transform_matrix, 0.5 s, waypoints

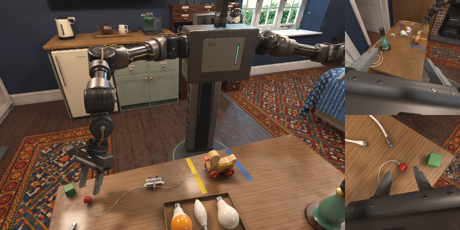R 641 -614 836, 42 -29 -86, -58 -82 -1, 50. L 518 395 1079, 41 -86 -31, -91 -37 -19, 110. Camera 1089 -405 1378, -83 13 -54, 15 99 -1
right matrix: 0.702 -0.578 0.416 0.641 -0.501 -0.816 -0.288 -0.614 0.506 -0.006 -0.863 0.836; gripper: 0.050
left matrix: -0.046 -0.910 0.413 0.518 -0.356 -0.371 -0.858 0.395 0.933 -0.187 -0.307 1.079; gripper: 0.110

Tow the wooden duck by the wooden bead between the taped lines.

right matrix: 0.705 -0.578 0.411 0.614 -0.498 -0.816 -0.294 -0.595 0.505 0.003 -0.863 0.892
left matrix: -0.046 -0.909 0.413 0.518 -0.356 -0.371 -0.857 0.395 0.933 -0.187 -0.307 1.079
